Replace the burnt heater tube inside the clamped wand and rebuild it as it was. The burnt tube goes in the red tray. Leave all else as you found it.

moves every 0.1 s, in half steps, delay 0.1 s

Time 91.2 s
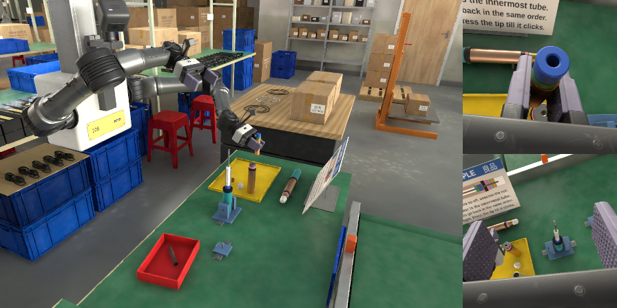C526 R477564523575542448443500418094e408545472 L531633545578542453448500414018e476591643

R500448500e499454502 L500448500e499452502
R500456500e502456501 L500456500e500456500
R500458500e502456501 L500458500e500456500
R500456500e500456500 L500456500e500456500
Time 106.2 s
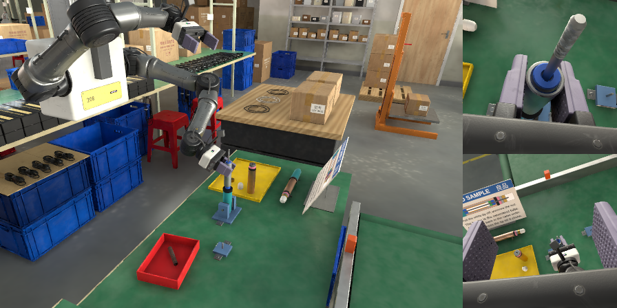C526 R477536523575542448443500418094e408517472 L501642504584543466463500407026e474587593

L500514500
hold
hold
L500502500500500500517
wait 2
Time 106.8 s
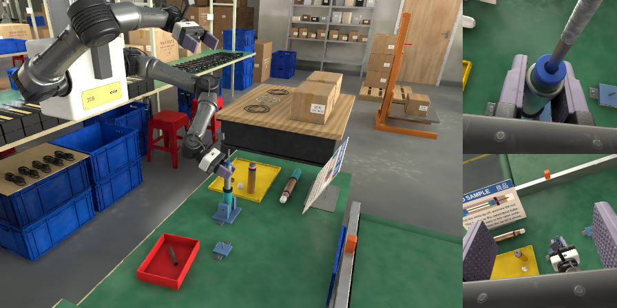C526 R477536523575542449443500418094e408517472 L501644504584542466463500407026e473589592

hold
L500500500
hold
L493496503
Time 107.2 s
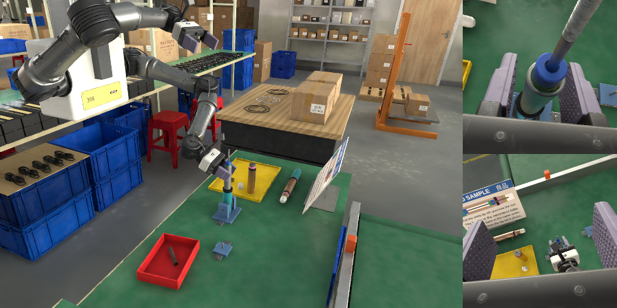C526 R477536523575542449443500418094e408517472 L501644504584543466463500407043e473589592

L480494508
L459490518
L435486528e505492513
L438486537500498500514
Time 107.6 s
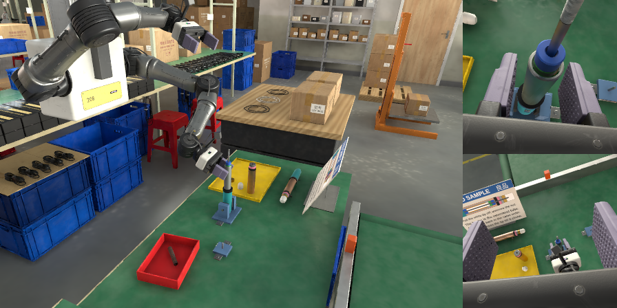C526 R477536523575542449443500418094e408517472 L497643506584543466463500407043e474589594

L468490546500496500500
L512496560500492500500
L551502577500488500500
L575506589500484500500
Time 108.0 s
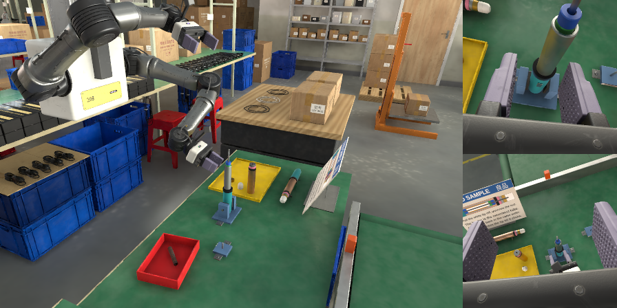C526 R477536522575542449443500418094e408517472 L490641515585543468465500406044e476588600

L583506591500484500500e511486576
L579506589501486498500e507484571
L577506585501486498500e504486568
L572510572500488500500e501494552
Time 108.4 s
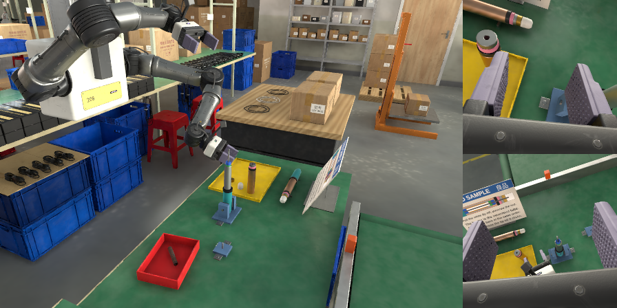C526 R477536523575542449443500418094e408516472 L508642536588542479477500403057e478585619

L566514548500490500500
L556514522
L545514502
L529512496
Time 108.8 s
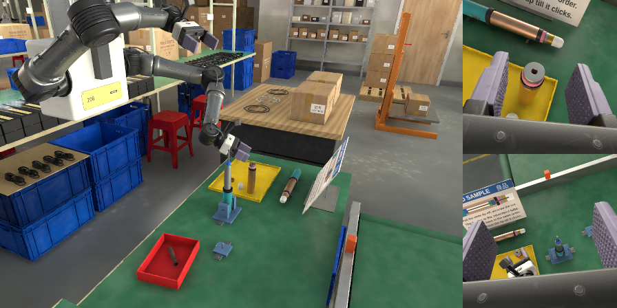C526 R477536523575542449443500418094e408517472 L520645545589542484482500402057e478585623

hold
hold
hold
hold
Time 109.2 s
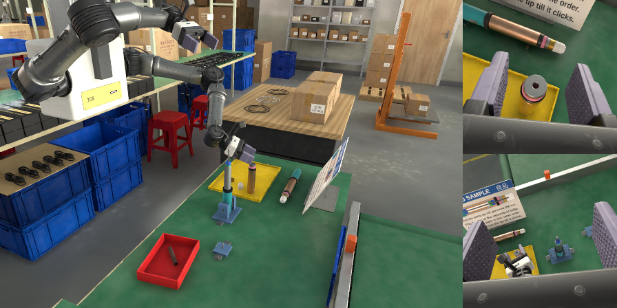C526 R477536523575542449443500418094e408517472 L523646544589542484482500402057e478586622

L503514499500500500496
L507530497
L511550498
L514560497
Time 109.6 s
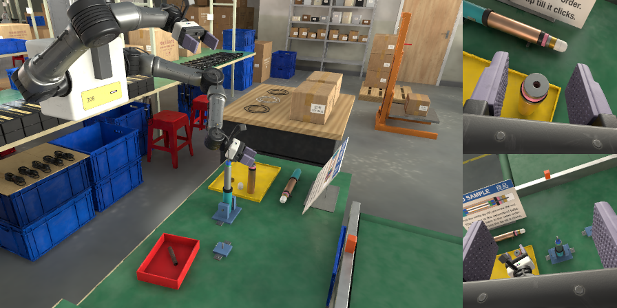C526 R477536523575542449443500418094e408517472 L524650544589542484482500402057e477587621

L511560498
L508552498
L506542499
L503532499e495514482
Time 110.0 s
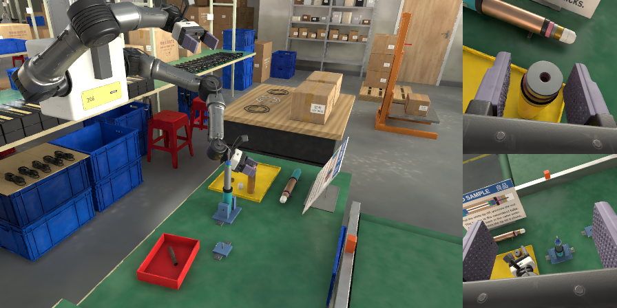C526 R477536523575542448443500418094e408517472 L527662544589542484482500402053e475595617

L502518501e498506489
hold
L500502500
L500500500500500500472
hold
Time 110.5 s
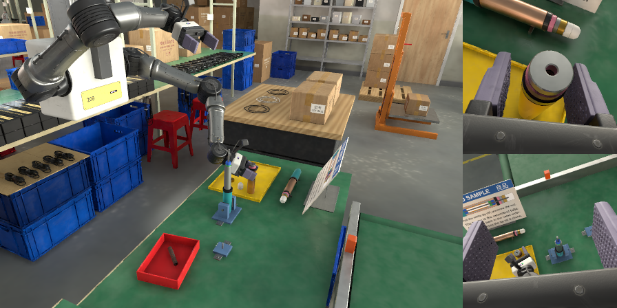C526 R477536523575542449443500418094e408517472 L527666544589542484482500402053e475597615

hold
hold
hold
hold
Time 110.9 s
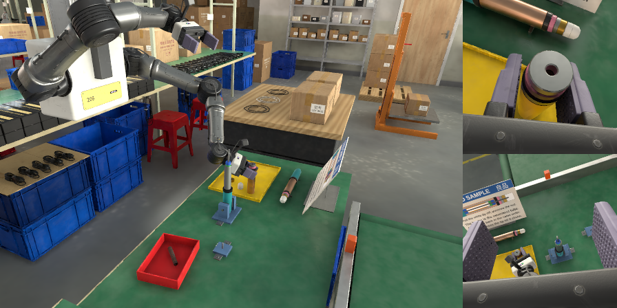C526 R477536523575542449443500418094e408517472 L527666544589542484482500402032e474597615

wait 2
L500498500
L500492500500500500504
L500480500
L501460498
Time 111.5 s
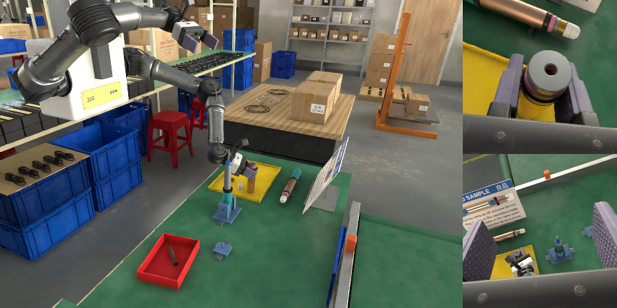C526 R477536523575542449443500418094e408517472 L527665544589542484482500402032e475597615

L500444500
L502436501
L502440501
L502454501
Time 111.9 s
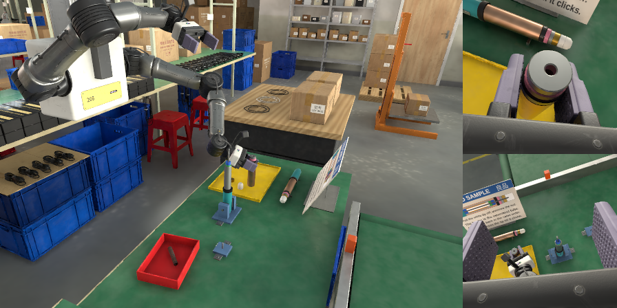C526 R477536523575542449443500418094e408516472 L527655544589542484482500402032e476591619

L501472498
L499488497
hold
hold
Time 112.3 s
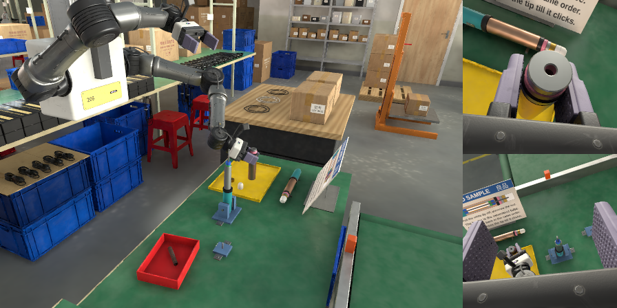C526 R477536523575542449443500418094e408517472 L527648543589542484482500402032e477587620

hold
L498486496
L494470491500502500500
L489446480500504500500e507462500
L483424471500506500500
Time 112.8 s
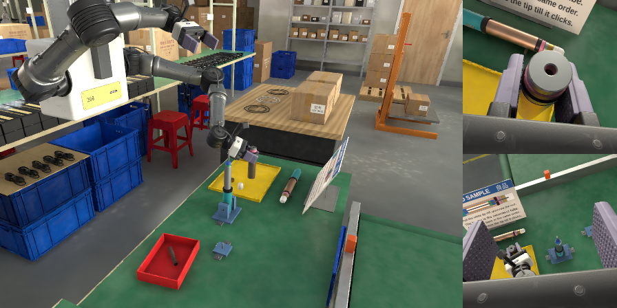C526 R477536523575542449443500418094e408517472 L527645543589542484482500402032e478585621

L478408465500506500500
L475400463500506500500
L476398461500508500500
L476396461500508500500e504438488
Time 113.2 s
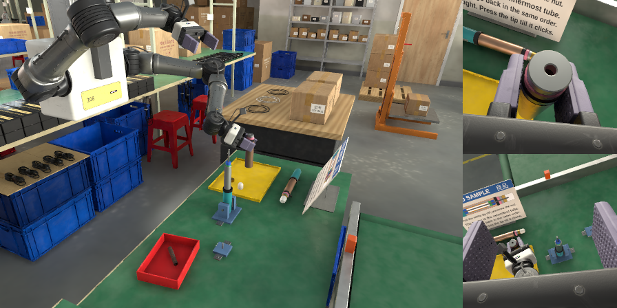C526 R477536523575542449443500418094e408517472 L522628536588542480478500403032e479575620

Re498498499 L476396461500508500500e502436487
L475396458500508500500e499440487
L474404457500508500500e498448479
L470412455500508500500e495448475
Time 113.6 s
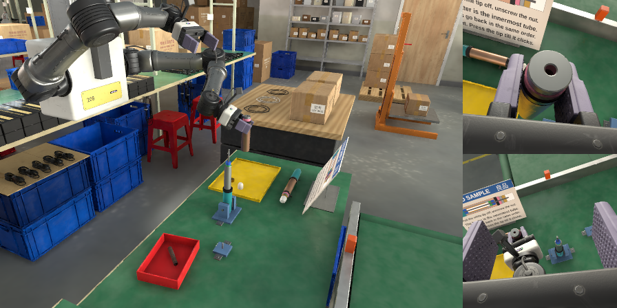C526 R477536523575542448443500418094e408516472 L517606528587542475472500404032e480562618

L464436443500508500500
L457464432500508500500
L452488425500506500500
L453502428498506499500
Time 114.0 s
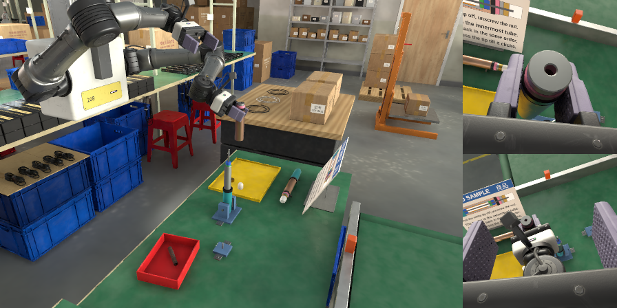C526 R477536523575542448443500418094e408516472 L510592516585542470466501406032e479555609

L463510445
L478506465500504500500
L490504483
hold
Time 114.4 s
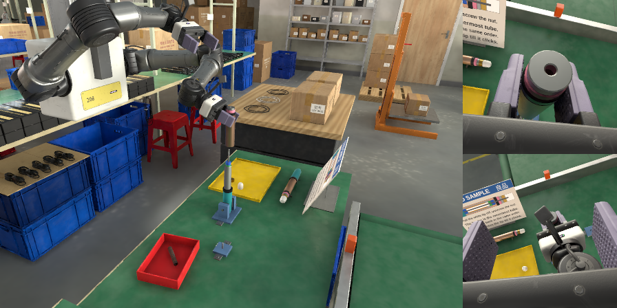C526 R477536522575542448443500418094e408516472 L502593504584542467463500407032e477556598

hold
hold
L500508500
L500522500
L500546500
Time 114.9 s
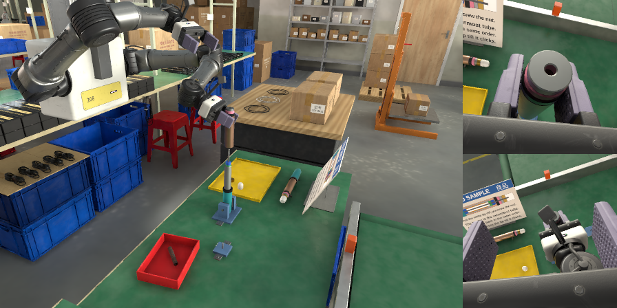C526 R477536523575542449443500418094e408516472 L501594504584542466463500407032e477556598

L500562500
L499562502
L499552502
L500542500
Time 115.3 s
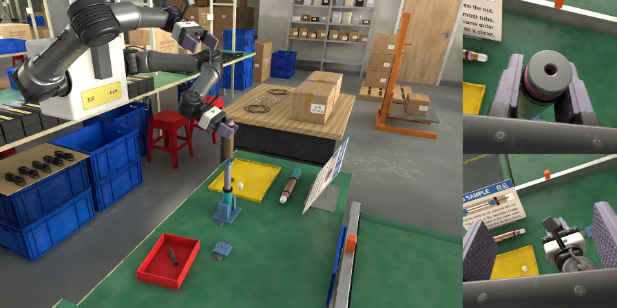C526 R477536523575542448443500418094e408516472 L501605504584542466463500407032e477563596

L501536498
L500536500e498514492
L500538500
L500546500
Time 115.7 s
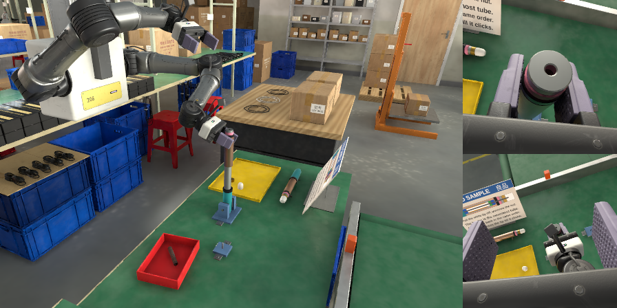C526 R477536523575542448443500418094e408517472 L501615504584542466463500407032e477569595

L500552500
L500550500
L500540500
L500534500
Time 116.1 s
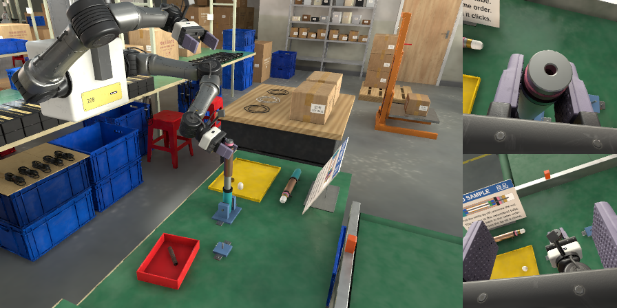C526 R477536523575542448443500418094e408517472 L501624504584542466463500407032e476574594

L500534500
L499536502
L500534500
L500532500
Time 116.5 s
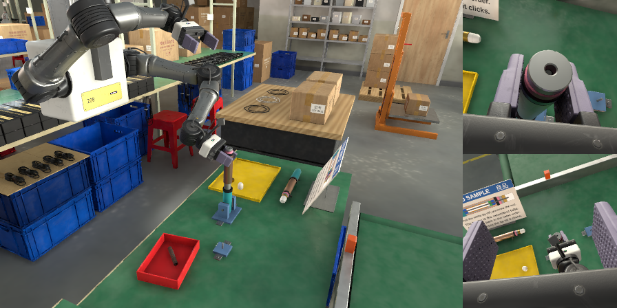C526 R477536523575542448443500418094e408517472 L501631504584542466463500407032e476579593

L498526499
L500516500
L500506500
hold
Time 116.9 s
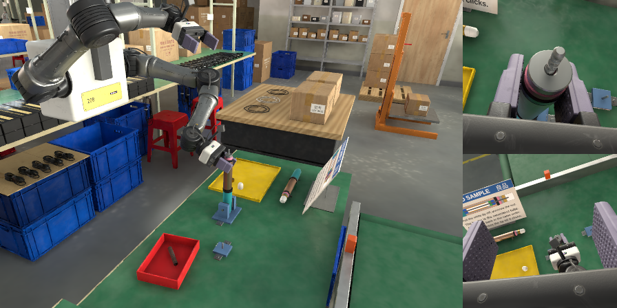C526 R477536523575542449443500418094e408517472 L501637504584542466463500407032e475582592

hold
L500502500500500500517
hold
hold
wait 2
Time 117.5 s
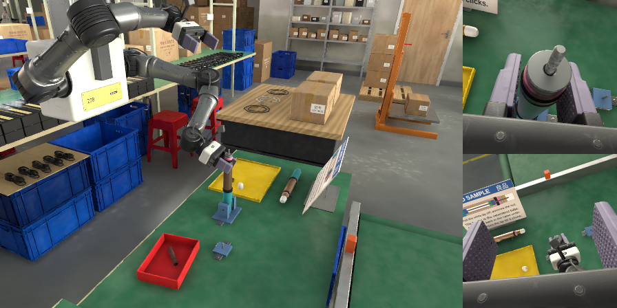C526 R477536523575542449443500418094e408517472 L501637504584542466463500407041e475582592

hold
L492496504
L476494510
L452490520
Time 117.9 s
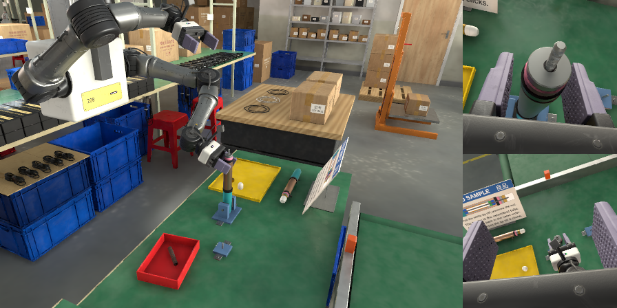C526 R477536523575542448443500418094e408517472 L500636504584542466463500407049e475582592

L428486530501500503500
L434492546504496512500
L467508565509488528500
L503528587516480547500
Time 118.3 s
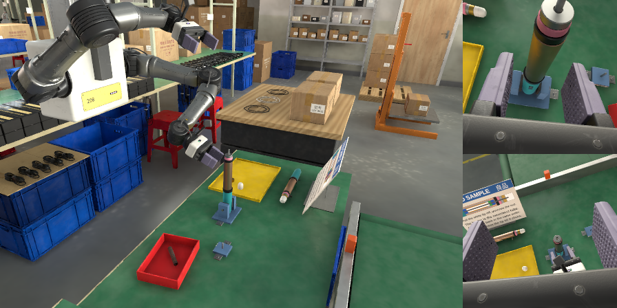C526 R477536522575542449443500418094e408517472 L487635512582548469464500407049e476582596

L525546608520476565500
L534558619517470573494e510492597
L536562617513464572500e503502590
L533568610506458565500
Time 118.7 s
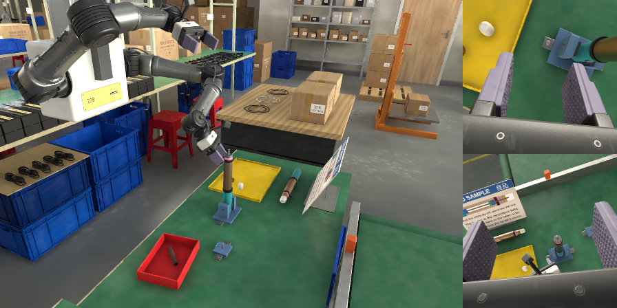C526 R477536523575542449443500418094e408517472 L493645534555583490483500401049e479581613

L529578603502452557500
L528584600497448549500
L527584594494446544500
L525578583491452538500
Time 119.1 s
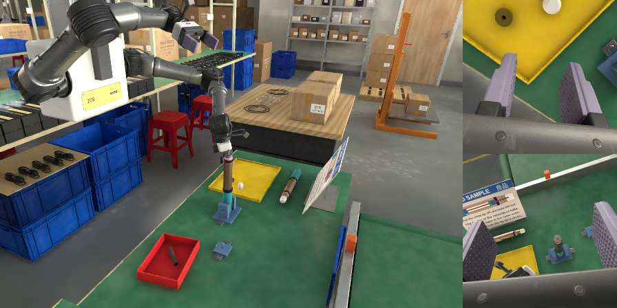C526 R477536523575542449443500418094e408517472 L499661556519598503519499402043e477587628

L520568563492464529500
L513556538493476517500
L506548516
L502534504499498502500
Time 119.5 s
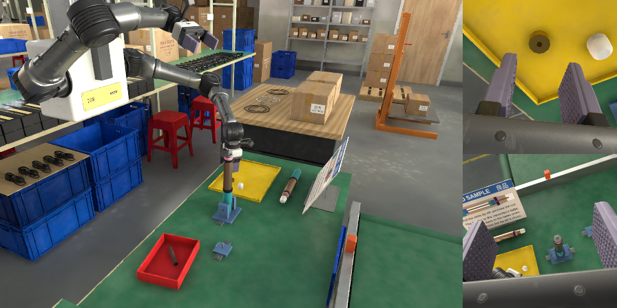C526 R477536523575542449443500418094e408517472 L502674567500600500542500409043e474595636

L500516500
hold
hold
hold
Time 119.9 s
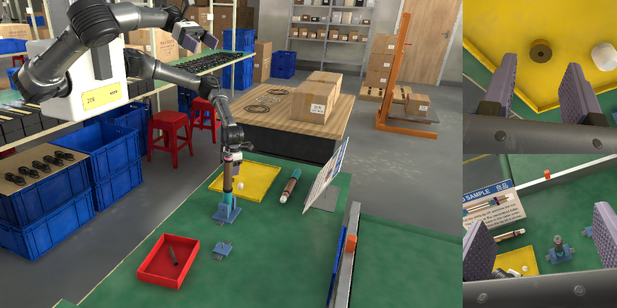C526 R477536523575542449443500418094e408517472 L503678567500600500542500409043e473597636

L499512497500500500496
L499524497e501506488
L498536499
L500538500
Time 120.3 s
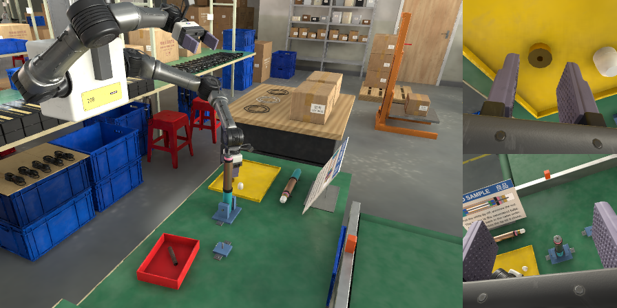C526 R477536523575542448443500418094e408517472 L502681567500600500542500409039e473598634

L502538501
L500530500500500500475
L500516500
hold
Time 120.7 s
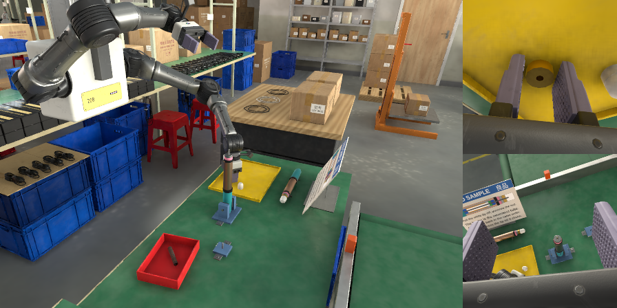C526 R477536523575542448443500418094e408517472 L503688567500600500542500409026e472602632

hold
L500498500
L500486500
L500466500500498500500
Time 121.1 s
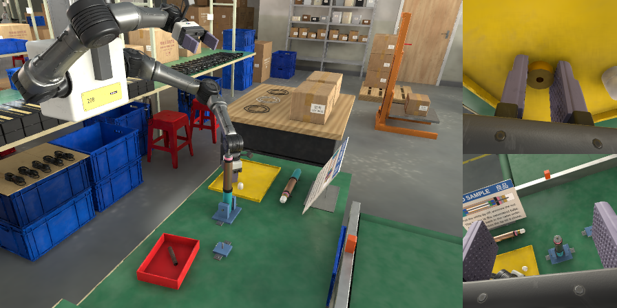C526 R477536523575542449443500418094e408517472 L503688567500600500542500409024e472602632

L502438497500494500500
L501418491500486500500
L499406480500468500500
L497400469500450500500e513452502
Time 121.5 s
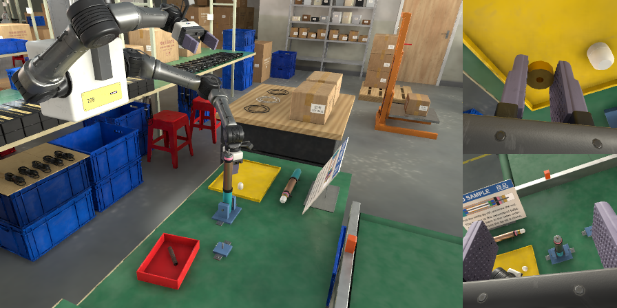C526 R477536523575542449443500418094e408517472 L503672565500600500552500415024e474595636

L496394461500434500500e516452487
L496386456500426500500e515454481
L496384453499422502500e514456476
L496384453499422502500e513454475
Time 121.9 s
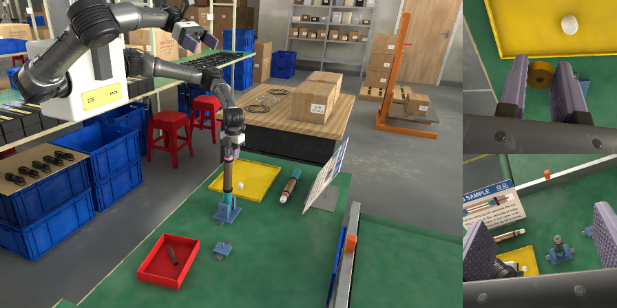C526 R477536523575542448443500418094e408517472 L502651558501600500584499445024e476587634

L496384453501420503500e512454469
L497382452502418501500e511452464
L496390436500410500500e511452442
L494402418500404500500e507458427
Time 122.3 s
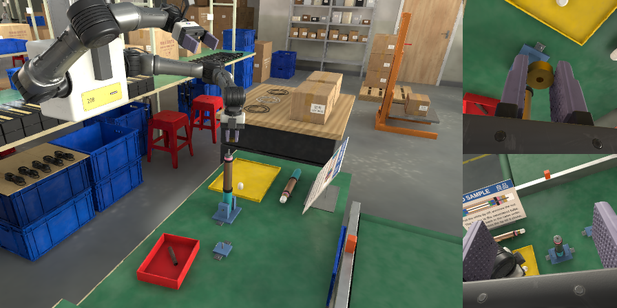C526 R477536523575542448443500418094e408517472 L501627548500600500600500501024e479578627

L491432404500408500500e503466407
L492460399500416500500
L492486402500426500500
L492500407498436499500
